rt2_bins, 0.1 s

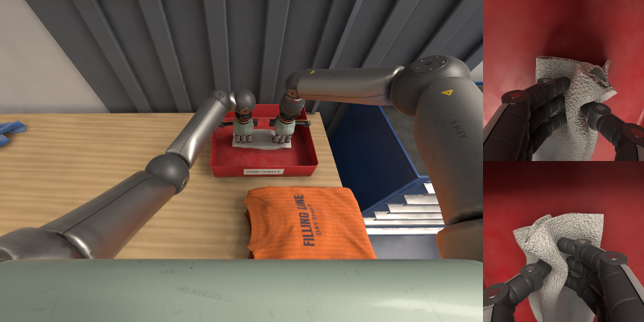R 665 -162 839, 18 1 -98, -98 -2 -18, 13, tips 0 -21 144, 23 3 146, 0 9 146, -23 3 146. L 663 -7 840, 18 0 -98, 98 1 18, 13, tips 0 26 144, 23 -1 146, 0 -4 147, -23 -1 146. Base. Head 0 57. Camera 126 -1 1497, 54 0 -84, 0 -100 0

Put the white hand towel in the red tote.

0 129 128 127 128 134 128 254 128 128 128 128 128 128 128 128 128 128 128 128 129 128 127 128 135 129 255 128 128 128 128 128 128 128 128 128 128 128 128 128 128 128 128 128
